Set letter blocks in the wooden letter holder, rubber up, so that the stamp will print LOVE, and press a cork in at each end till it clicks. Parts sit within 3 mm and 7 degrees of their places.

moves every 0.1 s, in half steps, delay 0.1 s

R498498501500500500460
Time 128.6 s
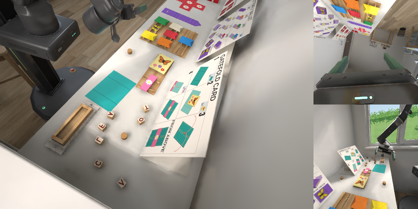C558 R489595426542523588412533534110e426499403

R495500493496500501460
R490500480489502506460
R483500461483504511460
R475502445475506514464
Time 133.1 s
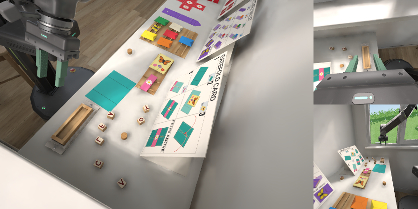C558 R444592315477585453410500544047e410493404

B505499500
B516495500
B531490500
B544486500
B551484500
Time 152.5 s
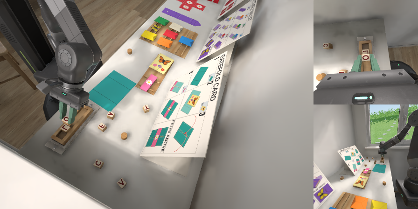C558 R442638308478585452409500542025e418536401

R501530502
R501532502
R500524500
R500518500
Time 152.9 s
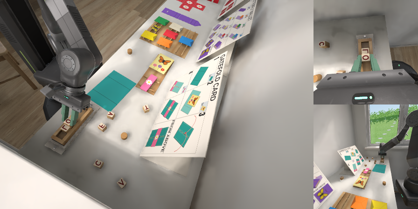C558 R442643308478585452409500542025e420537398

R500516500
hold
R499502503
hold
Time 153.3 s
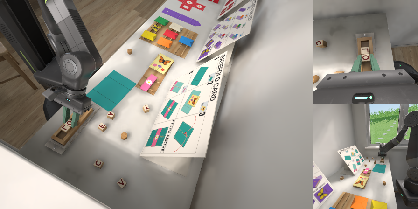C558 R442646308478585452409500542025e421537397

hold
R500500500500500500521
hold
hold
hold
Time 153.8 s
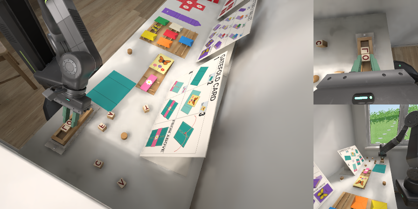C558 R442646308478585452409500542046e421537397

hold
hold
R501496502
R501478502
R506460498500502500500
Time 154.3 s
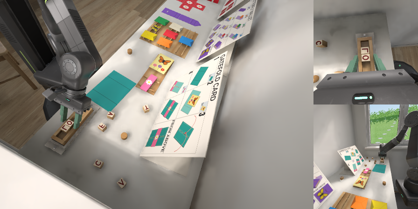C558 R442644308478585452409500542046e420537398

R528458477504504499500
R552470452507508497500
R571488434509510496500
R580500429509510495500
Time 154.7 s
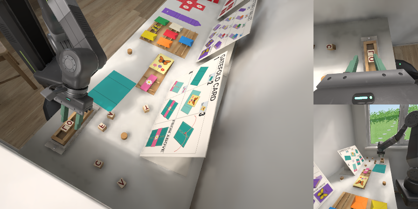C558 R449638301477587456411500546046e426539392

R582504428509510495500
R580504429509512495500
R581504426509512495500
R581504426510510492500
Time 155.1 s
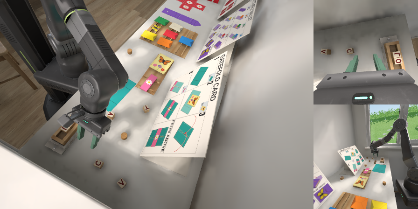C558 R467639285477591464415500553046e440547375

R582504428510510492500
R580504429508512493500
R577504432506510493500
R570504437506508493500
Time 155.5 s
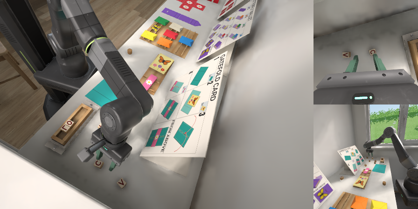C558 R487640268479594474421499561046e454561360

R554506452504508494500
R535512469503506497500
R517512487501502497500
R505512496
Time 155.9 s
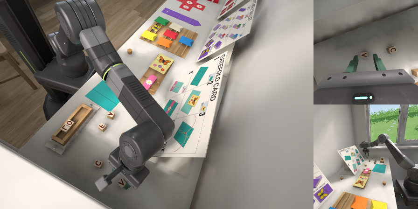C558 R496643260480596478423499564046e461571352

R500510500
R498508501
hold
hold
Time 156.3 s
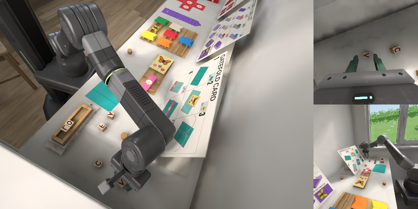C558 R496645260481596478423500564046e461572351

hold
hold
hold
R499496503
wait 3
R494512500
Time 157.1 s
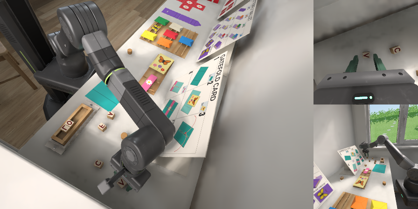C558 R496645260481596477423500564046e461572351

R490526495500502500500
R492530497
R496524500
R499512503
